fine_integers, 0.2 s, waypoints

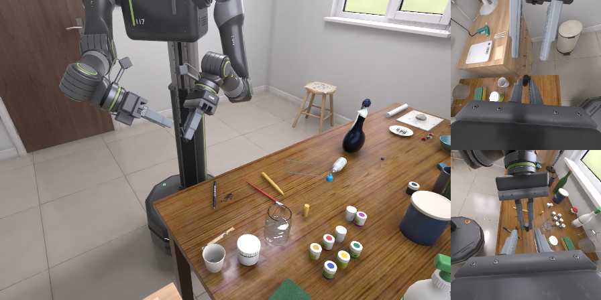R 563 172 307, -37 72 -58, 67 65 37, 36. L 541 221 265, 64 -25 -72, -67 -65 -37, 13. Camera 1149 443 626, -83 -16 -54, -19 98 0
56303,17199,30741,-7134,-22237,-8424,3581,54117,22088,26525,-25478,12856,-11386,1326

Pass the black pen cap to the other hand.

56287,17141,30815,-7251,-22197,-8495,3581,54101,21957,26528,-25495,12923,-11415,0
